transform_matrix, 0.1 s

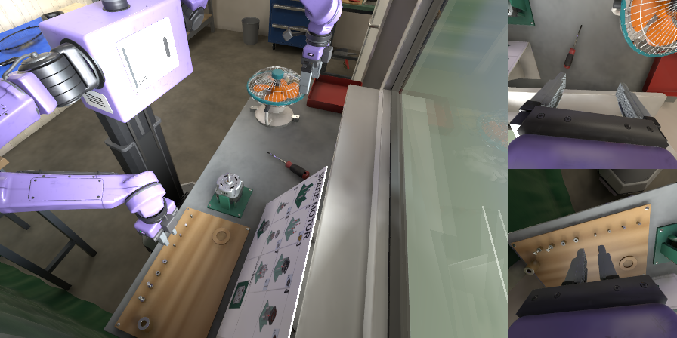R 369 -337 99, 0 1 -100, -6 100 1, 24. L 537 236 311, 0 0 -100, 0 100 0, 94. Base. Camera 721 -513 755, -29 58 -76, 89 46 1
right matrix: -0.998 -0.063 0.003 0.369 -0.063 0.998 0.007 -0.337 -0.003 0.007 -1.000 0.099; gripper: 0.024
left matrix: -1.000 0.000 0.001 0.537 0.000 1.000 0.000 0.236 -0.001 0.000 -1.000 0.311; gripper: 0.094
base: 0.000 0.000 0.000

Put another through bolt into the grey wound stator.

right matrix: -0.992 0.128 0.004 0.364 0.128 0.992 -0.002 -0.383 -0.004 -0.002 -1.000 0.092
